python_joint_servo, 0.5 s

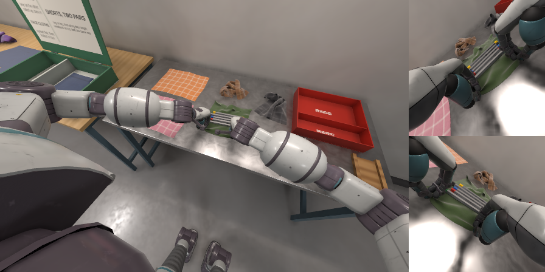R joints 67 29 -80 112 17 -78 71, 601 62 18, 2 1 -100, 98 20 2, 0, tips 23 55 148, 29 72 152, 6 72 151. L joints 66 63 -80 121 24 -56 67, 588 231 18, 1 -1 -100, -99 14 -1, 0, tips 22 -53 149, 30 -72 153, 6 -72 152. Torso joints 513. Base. Head 24 57. Camera 156 28 671, 49 22 -84, 41 -91 0
right.servo_j([1.171, 0.507, -1.404, 1.958, 0.295, -1.363, 1.233])
right.gripper.move(0.000)
right.move_thumb(0.023, 0.055, 0.148)
right.move_index(0.029, 0.072, 0.152)
right.move_middle(0.006, 0.072, 0.151)
left.servo_j([1.158, 1.099, -1.395, 2.109, 0.422, -0.981, 1.168])
left.gripper.move(0.000)
left.move_thumb(0.022, -0.053, 0.149)
left.move_index(0.030, -0.072, 0.153)
left.move_middle(0.006, -0.072, 0.152)
torso.move(0.513)
base.move(0.000, 0.000, 0.000)
head.move(0.421, 1.001)

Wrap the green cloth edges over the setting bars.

right.servo_j([1.171, 0.507, -1.404, 1.956, 0.296, -1.362, 1.233])
right.move_thumb(0.025, 0.072, 0.141)
right.move_index(0.029, 0.055, 0.147)
right.move_middle(0.006, 0.066, 0.150)
left.servo_j([1.157, 1.098, -1.396, 2.106, 0.423, -0.980, 1.166])
left.move_thumb(0.024, -0.072, 0.142)
left.move_index(0.029, -0.056, 0.147)
left.move_middle(0.007, -0.064, 0.151)
head.move(0.420, 1.001)
